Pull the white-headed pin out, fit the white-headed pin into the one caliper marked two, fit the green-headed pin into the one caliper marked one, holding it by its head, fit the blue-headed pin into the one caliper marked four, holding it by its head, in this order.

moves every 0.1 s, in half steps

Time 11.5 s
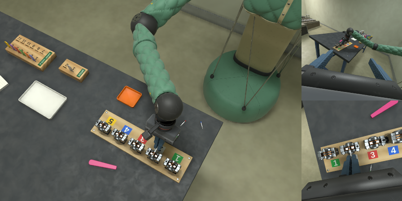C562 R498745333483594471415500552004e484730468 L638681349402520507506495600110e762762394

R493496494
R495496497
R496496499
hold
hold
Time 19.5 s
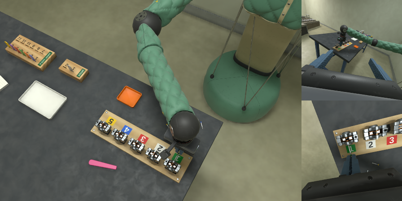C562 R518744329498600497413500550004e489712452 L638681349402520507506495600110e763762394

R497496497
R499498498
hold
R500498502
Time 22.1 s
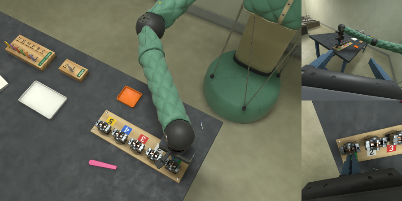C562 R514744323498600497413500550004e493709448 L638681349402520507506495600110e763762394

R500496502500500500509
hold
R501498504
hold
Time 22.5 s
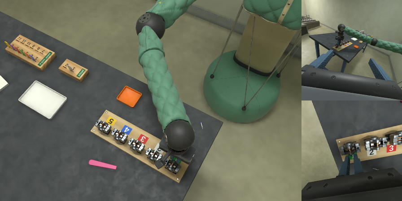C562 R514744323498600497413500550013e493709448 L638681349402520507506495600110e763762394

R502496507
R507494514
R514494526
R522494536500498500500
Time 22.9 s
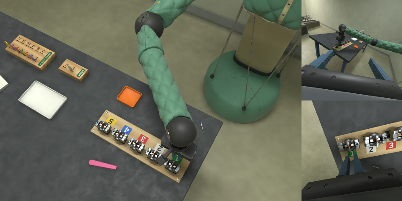C562 R516744326498600497413500550013e491710449 L638681349402520507506495600110e763762394

R523498541500492498500
R525504546500484498500
R530508553502476499500
R538510561502470500500
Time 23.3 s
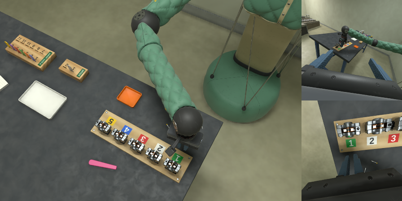C562 R522745335499600498408500538013e487714455 L638681349402520507506495600110e763762394

R542512571502464500500e479514532
R547516576502460499500e470492536
R544516577502460499500e471486534
R545514575502460499500e478496531
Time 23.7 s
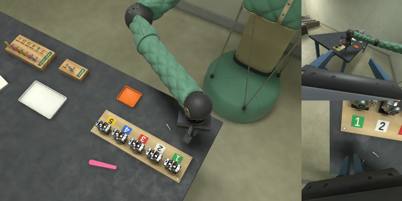C562 R531749350499600498401499511013e480713464 L638681349402519507506495600110e763762394

R545516575502460499500
R542514571502464499500
R537516563504468499500
R531514549502474499500
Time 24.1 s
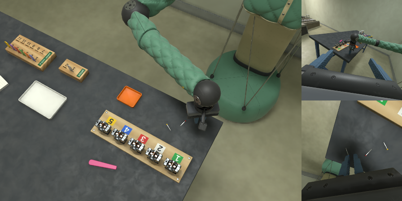C562 R539752364499600500401499486013e476715471 L638681349402519507506495600110e762762394

R520514534502482499500
R508512518
R502508509
R501504504500498500500
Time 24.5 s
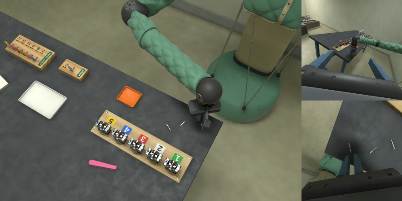C562 R541755367500600501402500481013e476717473 L638681349402520507506495600110e762762394

hold
hold
hold
R500502502500502500500
R500506500
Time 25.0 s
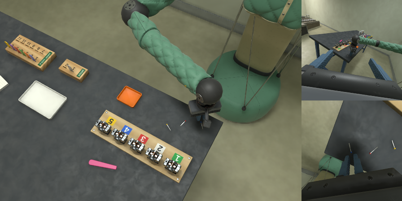C562 R541756367500600501402500481013e476717473 L638681349402520507506495600110e762762394

R500514500499502498500
R498518501
R497516503500502500500
R500508502
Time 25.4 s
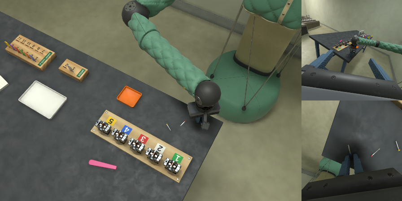C562 R541759367500600501402500482013e476719474 L638681349402520507506495600110e762762394

R502502500
hold
hold
hold
R499496504498500500487
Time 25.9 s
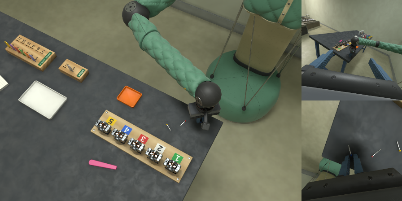C562 R541760366500600501402500482013e476719474 L638681349402520507506495600110e762762394

hold
hold
R500498502
hold
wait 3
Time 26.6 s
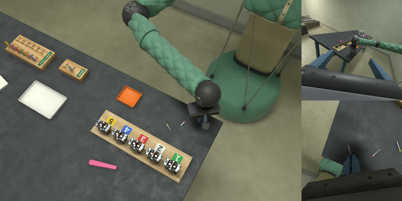C562 R541760367500600500402500482004e476719474 L638681349402520507506495600110e762762394

R500490502
R500482502
R500464502
R495452503
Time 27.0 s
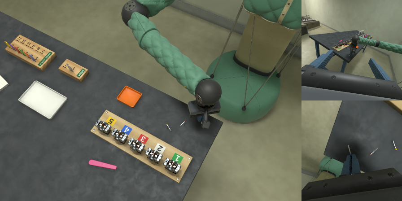C562 R541755366500600500402500482004e476718474 L638681349402520507506495600110e762762394

R485452502500504500500
R468464502500510500500e487460501
R444476500500516500500e479448511
R422484499498522500500e479460519
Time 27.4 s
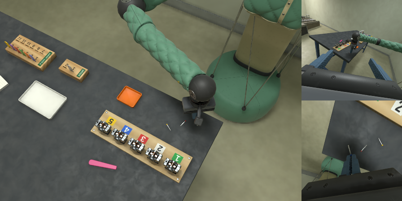C562 R535749366500600500401500488004e473710475 L638681349402519507506495600110e762762394

R408490497498528500500
R402490498498530500500
R398488497498530501500
R398488497498530501500
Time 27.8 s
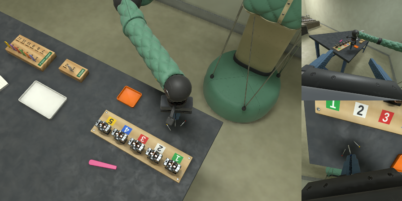C562 R513748365500600499401500511004e468707482 L638681349402520507506495600110e763762394

R398488497498530501500
R400490497498530501500
R400490497498530501500
R400488497498530501500
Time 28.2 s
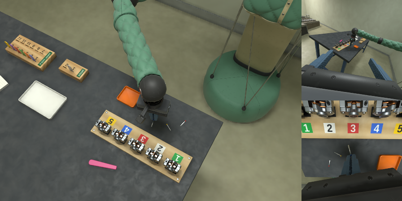C562 R492746363500600498405500532004e466705487 L638681349402520507506495600110e763762394

R400488497498530501500
R406490497500528502500e499488498
R419490496500524502500e501486490
R438492492498518501500
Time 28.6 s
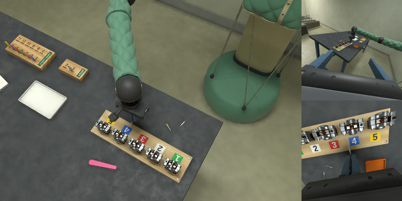C562 R476744362499600498412500547004e464703489 L637681349402520507506495600110e763762394

R459496490498510500500
R472496487
R486496490500502502500
R493496494
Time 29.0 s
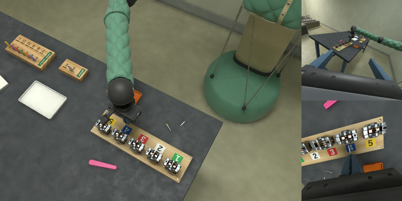C562 R469744359498600497415500552004e465702487 L638681349402520507506495600110e763762394

hold
hold
hold
R500498500
R499498498
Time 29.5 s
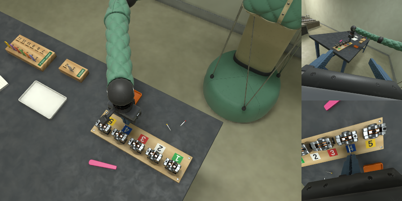C562 R469744358498600497415500552004e465702487 L638681349402520507506495600110e763762394

R497498497
R497496497
R497496497
hold
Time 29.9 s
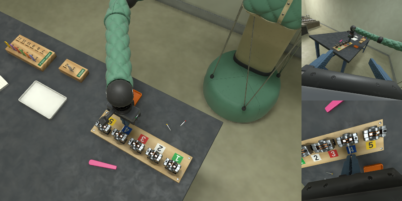C562 R468744357498600497415500552004e466702485 L638681349402520507506495600110e763762394

hold
R500498502
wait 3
R498498500
R495498495
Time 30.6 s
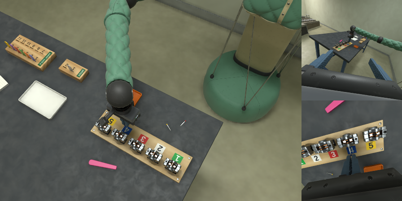C562 R468744357498600497415500552004e466702485 L638681349402520507506495600110e763762394

R494498492
R494496492
R493496494
R492498492
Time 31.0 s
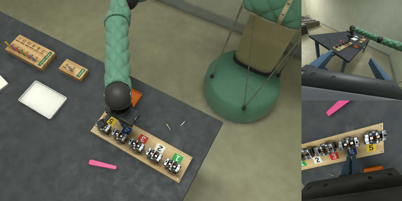C562 R467744355498600497415500552004e467701483 L638681349402520507506495600110e763762394

R492498492
R494498492
R494498492
R494498492
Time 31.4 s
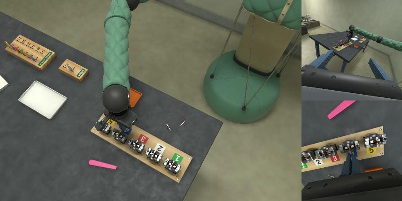C562 R466744353498600497415500552004e468701481 L638681349402520507506495600110e762762394

R494498492
R495498495
R497498497
hold
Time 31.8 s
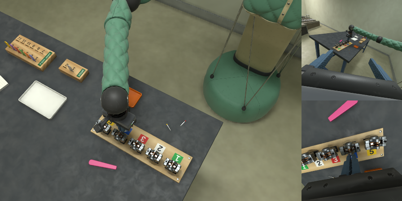C562 R465744351498600497415500552004e468701479 L638681349402520507506495600110e762762394

hold
R498498500498500500500
R500498502500500500500
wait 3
R500498502498500500510
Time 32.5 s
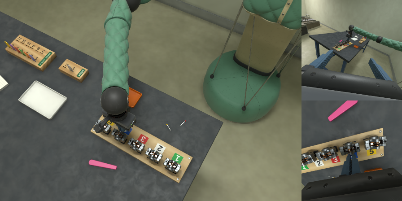C562 R465744351498600498415499552004e468701479 L638681349402520507506495600110e763762394

R500498502498500500509
hold
hold
hold
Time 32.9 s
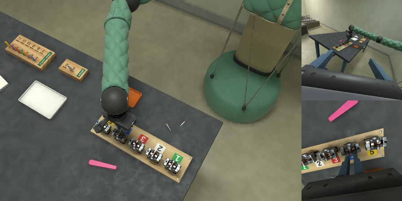C562 R465744351498600497415500552013e468701479 L638681349402520507506495600110e763762394

R502496507
R503496511
R510494519498500500500
R515492529498500501540
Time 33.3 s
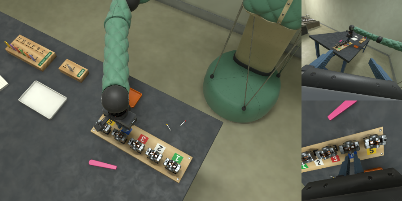C562 R466744353498600497415500552013e467701481 L638681349402520507506495600110e763762394

R520478534493500502540
R518460534490498506540
R516440533485498509540
R518426534481498512540
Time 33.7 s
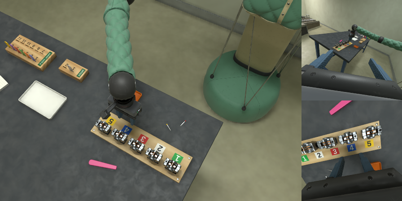C562 R470737359494599490414500551054e463700490 L638681349402520507506495600110e763762394

R518418534478500513540
R518416534478500513536
R515428529481498510500
R512442524485498509500e489480526
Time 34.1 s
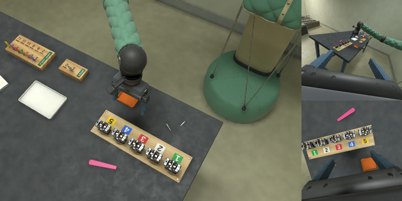C562 R473721365486596475414500551110e459696500 L638681349402519507506495600110e763762394

R508460517490500506500e494486515
R506478510495500503500
R501492504498500500500
R499498504
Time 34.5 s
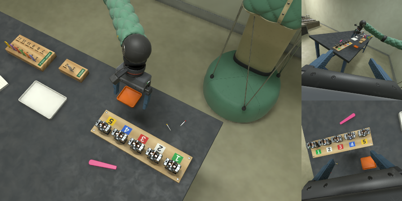C562 R475716367483594471414500551110e458694504 L638681349402519507506495600110e762762394

hold
hold
hold
hold
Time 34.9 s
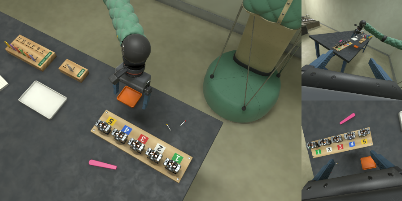C562 R474716367483594471414500551110e458694504 L637681349402520507506495600110e762762394

hold
hold
hold
hold
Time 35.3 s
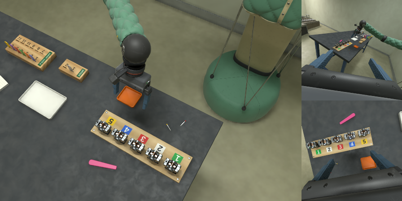C562 R474716367483594471414500551110e458694504 L637681349402520507506495600110e762762394

done
